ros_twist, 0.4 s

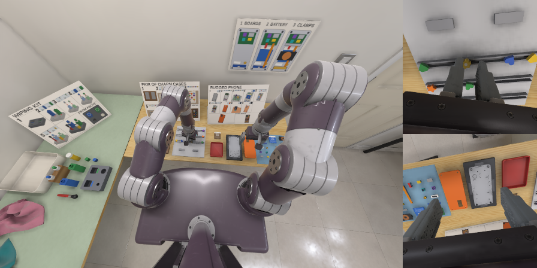R 336 -242 1050, 0 0 -100, 0 100 0, 94. L 426 104 850, 1 0 -100, 29 96 1, 23. Base. Camera 8 3 1708, 48 3 -88, 6 -100 0

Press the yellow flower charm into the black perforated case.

right_twist: {linear: {x: 0.000, y: 0.000, z: 0.000}, angular: {x: 0.00, y: 0.00, z: 0.00}}
right_gripper: {position: 0.094}
left_twist: {linear: {x: -0.004, y: -0.012, z: -0.014}, angular: {x: -0.01, y: 0.00, z: -0.31}}
left_gripper: {position: 0.023}
cmd_vel: {linear: {x: 0.000, y: 0.000}, angular: {z: 0.000}}
